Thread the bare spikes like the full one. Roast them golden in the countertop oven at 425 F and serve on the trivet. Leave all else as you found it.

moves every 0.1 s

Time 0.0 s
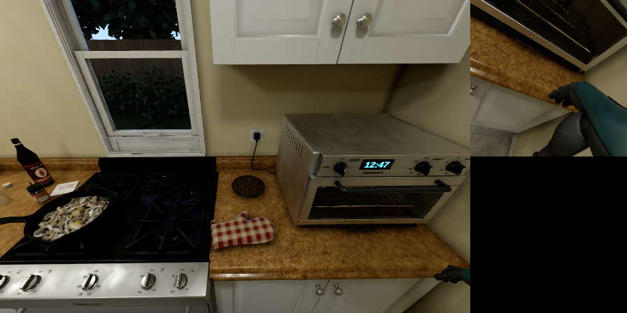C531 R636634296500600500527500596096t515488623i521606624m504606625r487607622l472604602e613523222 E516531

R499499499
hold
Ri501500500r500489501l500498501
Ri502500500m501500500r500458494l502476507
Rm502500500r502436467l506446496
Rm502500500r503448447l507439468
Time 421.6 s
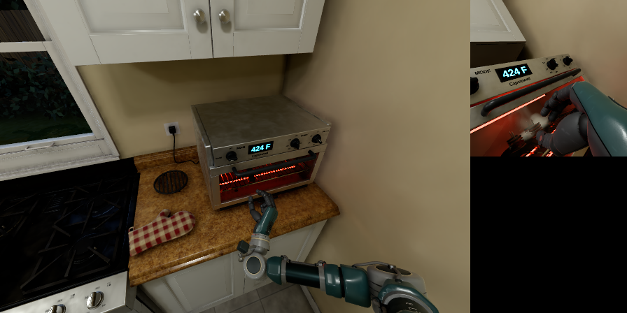C537 R518628357468500595580447528021t515529625i524565625m506564625r490540566l479539559e585617278 E486537

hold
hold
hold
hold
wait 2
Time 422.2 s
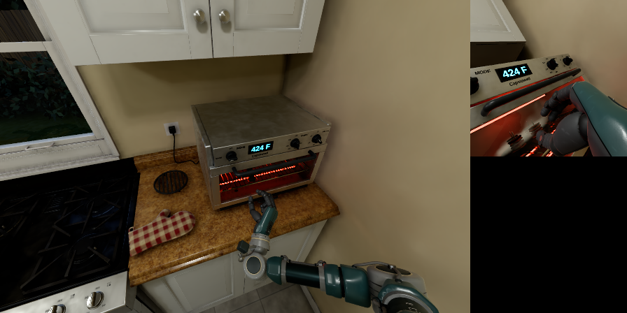C537 R518628357468500595580447528021t515529625i524565625m506564625r490540566l479539559e585617278 E486537

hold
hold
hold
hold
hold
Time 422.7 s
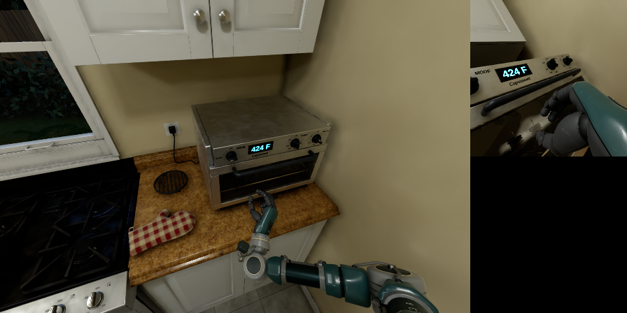C537 R518628357468500595580447528021t515529625i524565625m506564625r490540566l479539559e585617278 E486537

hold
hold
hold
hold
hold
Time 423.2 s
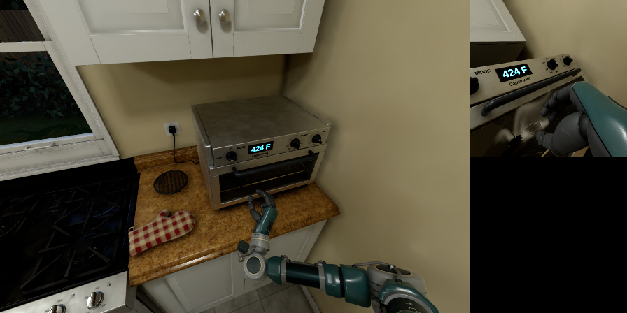C537 R518628357468500595580447528021t515529625i524565625m506564625r490540566l479539559e585617278 E486537

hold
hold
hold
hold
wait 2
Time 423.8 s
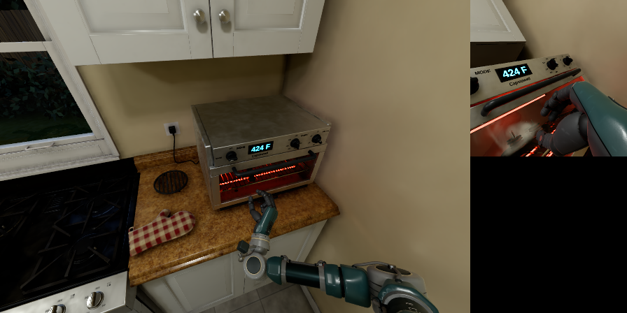C537 R518628357468500595580447528021t515529625i524565625m506564625r490540566l479539559e585617278 E486537

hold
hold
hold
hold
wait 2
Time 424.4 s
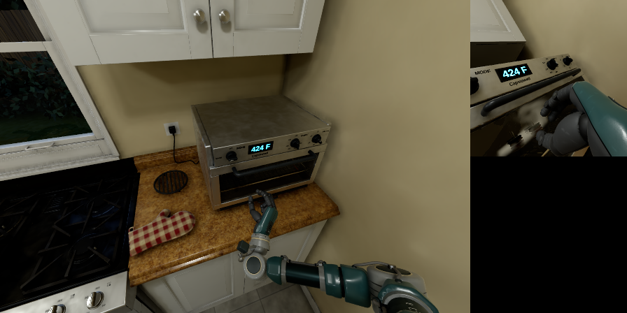C537 R518628357468500595580447528021t515529625i524565625m506564625r490540566l479539559e585617278 E486537

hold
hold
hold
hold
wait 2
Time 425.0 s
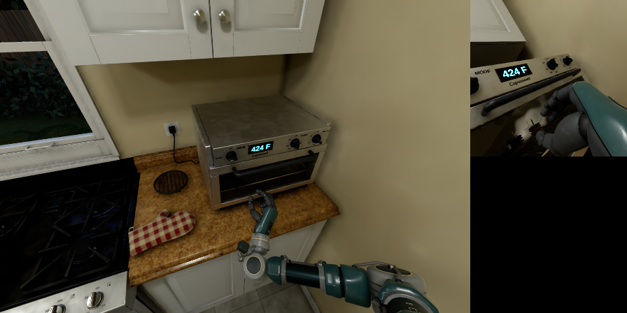C537 R518628357468500595580447528021t515529625i524565625m506564625r490540566l479539559e585617278 E486537

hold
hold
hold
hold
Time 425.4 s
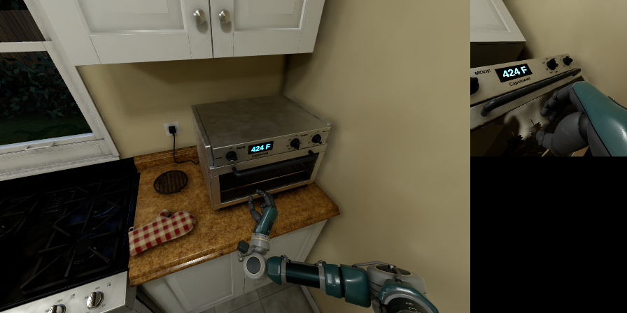C537 R518628357468500595580447528021t515529625i524565625m506564625r490540566l479539559e585617278 E486537

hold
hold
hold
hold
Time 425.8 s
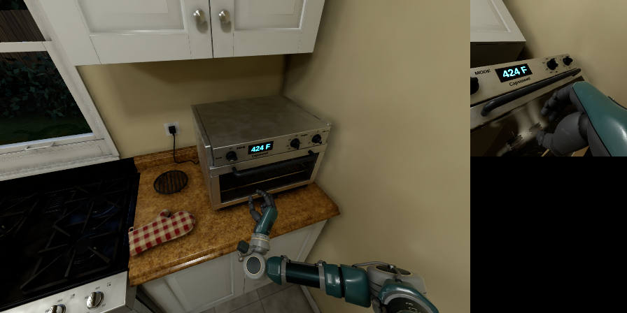C537 R518628357468500595580447528021t515529625i524565625m506564625r490540566l479539559e585617278 E486537

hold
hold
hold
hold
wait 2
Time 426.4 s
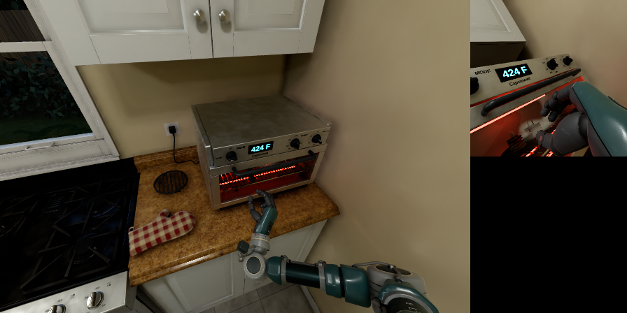C537 R518628357468500595580447528021t515529625i524565625m506564625r490540566l479539559e585617278 E486537

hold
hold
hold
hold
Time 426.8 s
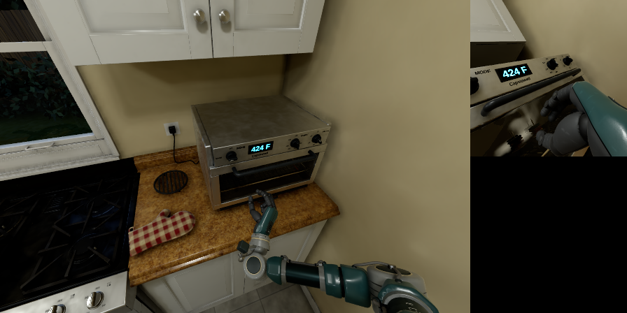C537 R518628357468500595580447528021t515529625i524565625m506564625r490540566l479539559e585617278 E486537

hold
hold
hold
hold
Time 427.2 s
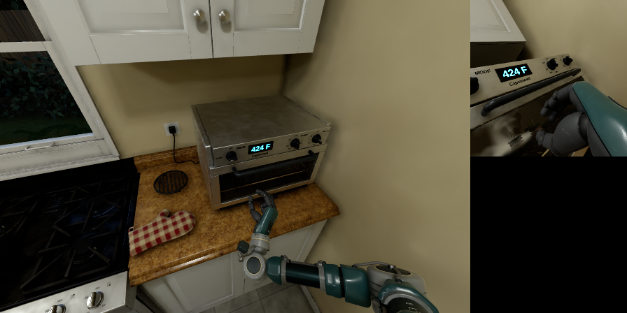C537 R518628357468500595580447528021t515529625i524565625m506564625r490540566l479539559e585617278 E486537

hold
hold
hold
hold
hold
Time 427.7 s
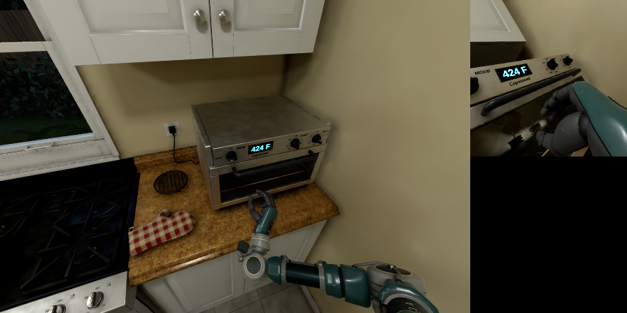C537 R518628357468500595580447528021t515529625i524565625m506564625r490540566l479539559e585617278 E486537

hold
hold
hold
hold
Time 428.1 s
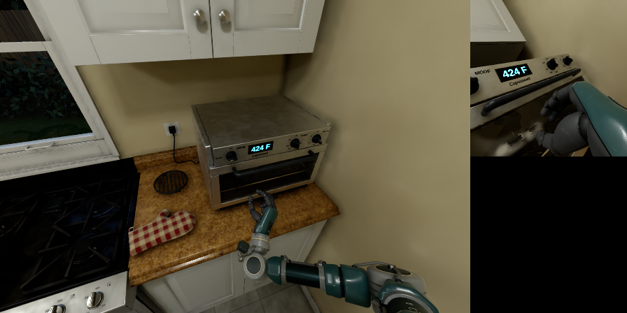C537 R518628357468500595580447528021t515529625i524565625m506564625r490540566l479539559e585617278 E486537

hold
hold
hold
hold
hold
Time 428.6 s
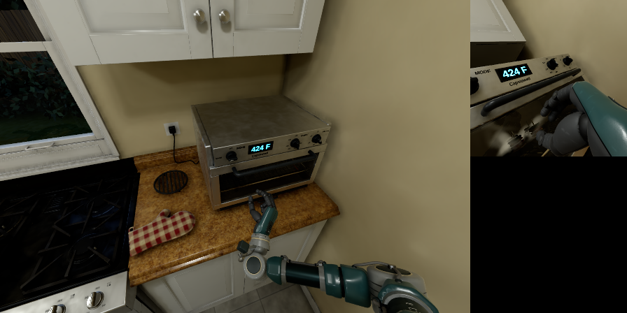C537 R518628357468500595580447528021t515529625i524565625m506564625r490540566l479539559e585617278 E486537

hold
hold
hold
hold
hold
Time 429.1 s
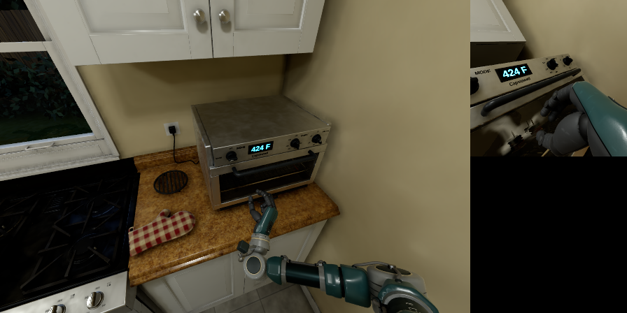C537 R518628357468500595580447528021t515529625i524565625m506564625r490540566l479539559e585617278 E486537

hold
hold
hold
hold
